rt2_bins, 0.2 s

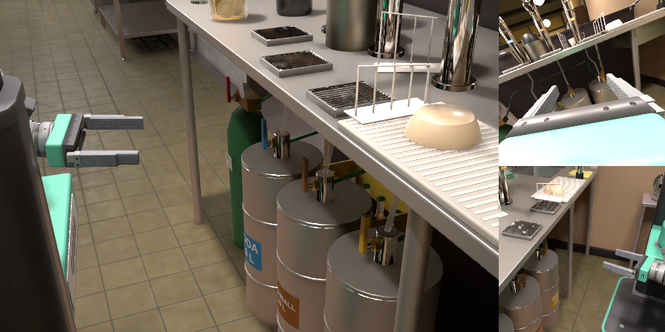R 267 -217 754, -15 -99 -7, -98 16 -12, 110. Camera -680 -204 1174, 86 -20 -46, -25 -97 -3

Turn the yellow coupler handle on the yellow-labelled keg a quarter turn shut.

0 128 128 128 128 128 128 0
